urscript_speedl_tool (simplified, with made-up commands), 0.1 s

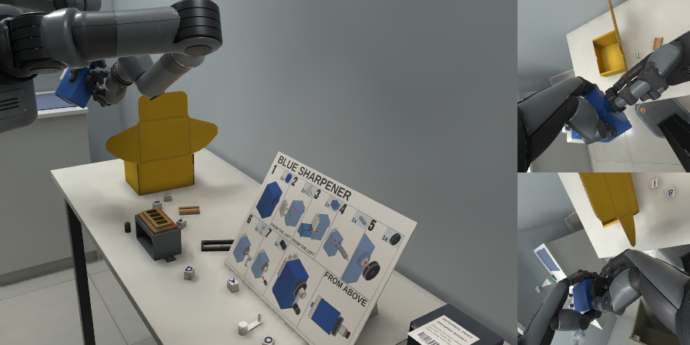R -445 299 1380, -85 -8 53, 6 97 23, 38, tips 17 19 123, 26 73 124, 6 73 124, -14 43 56. L -493 305 1398, -40 79 -47, -41 -61 -68, 51, tips 17 -15 124, 27 -82 125, 6 -82 125, -16 -82 121. Base. Camera 661, 1 37 93, 100 -3 0

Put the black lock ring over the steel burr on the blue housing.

right: speedl(in_tool([0.000, 0.000, 0.000, 0.00, 0.00, 0.00]), a=5)
right: rq_move(195)
right: set_thumb([0.000, 0.000, 0.000])
right: set_index([0.000, 0.000, 0.000])
right: set_middle([0.000, 0.000, 0.000])
right: set_ring([0.000, 0.000, 0.000])
left: speedl(in_tool([0.000, 0.000, 0.000, 0.00, 0.00, 0.00]), a=5)
left: rq_move(158)
left: set_thumb([0.000, 0.000, 0.000])
left: set_index([0.000, 0.000, 0.000])
left: set_middle([0.000, 0.000, 0.000])
left: set_ring([0.000, 0.000, 0.000])
set_base([0.000, 0.000, 0.00])
